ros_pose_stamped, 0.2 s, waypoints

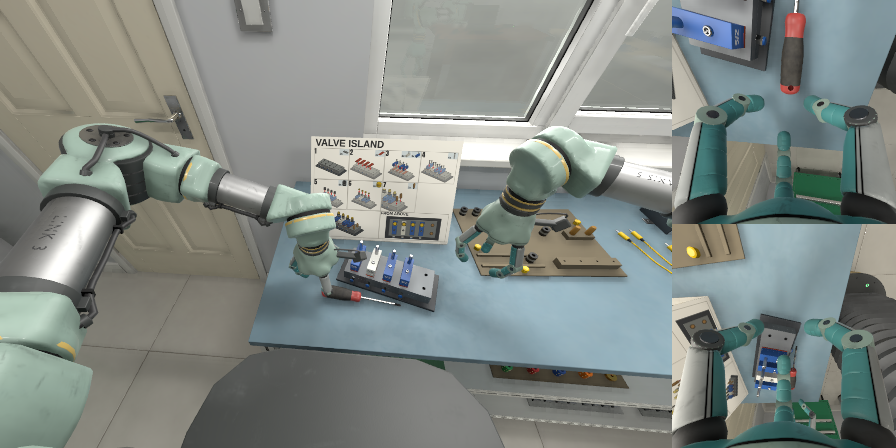R 463 -274 945, 0 0 -100, -84 54 0, 52, tips 0 -34 147, 30 17 146, -29 17 147. L 447 72 861, 16 -1 -99, -88 -45 -14, 52, tips 0 34 146, 30 -17 147, -29 -17 147. Base. Head 5 46. Camera 107 5 1393, 69 6 -72, 8 -100 0
right_pose: {position: {x: 0.4626, y: -0.2739, z: 0.9454}, orientation: {x: -0.482, y: 0.876, z: 0.001, w: 0.001}}
right_gripper: {position: 0.0522}
right_thumb: {thumb_x: 0.0000, thumb_y: -0.0343, thumb_z: 0.1469}
right_index: {index_x: 0.0299, index_y: 0.0172, index_z: 0.1464}
right_middle: {middle_x: -0.0291, middle_y: 0.0167, middle_z: 0.1465}
left_pose: {position: {x: 0.4475, y: 0.0722, z: 0.8607}, orientation: {x: -0.848, y: 0.523, z: -0.073, w: 0.038}}
left_gripper: {position: 0.0520}
left_thumb: {thumb_x: 0.0000, thumb_y: 0.0339, thumb_z: 0.1464}
left_index: {index_x: 0.0296, index_y: -0.0168, index_z: 0.1467}
left_middle: {middle_x: -0.0294, middle_y: -0.0170, middle_z: 0.1467}
base: {forward: 0.0000, left: 0.0000, turn_left: 0.000}
head: {pan: 0.082, tilt: 0.798}

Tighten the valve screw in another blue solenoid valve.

right_pose: {position: {x: 0.4627, y: -0.2738, z: 0.9455}, orientation: {x: -0.475, y: 0.880, z: 0.003, w: 0.000}}
right_thumb: {thumb_x: 0.0000, thumb_y: -0.0344, thumb_z: 0.1468}
right_index: {index_x: 0.0299, index_y: 0.0174, index_z: 0.1464}
right_middle: {middle_x: -0.0292, middle_y: 0.0167, middle_z: 0.1465}
left_pose: {position: {x: 0.4499, y: 0.0253, z: 0.8328}, orientation: {x: -0.673, y: 0.733, z: -0.072, w: 0.067}}
left_gripper: {position: 0.0523}
left_thumb: {thumb_x: 0.0000, thumb_y: 0.0342, thumb_z: 0.1467}
left_index: {index_x: 0.0303, index_y: -0.0171, index_z: 0.1467}
left_middle: {middle_x: -0.0288, middle_y: -0.0169, middle_z: 0.1459}
base: {forward: 0.0000, left: 0.0007, turn_left: 0.000}
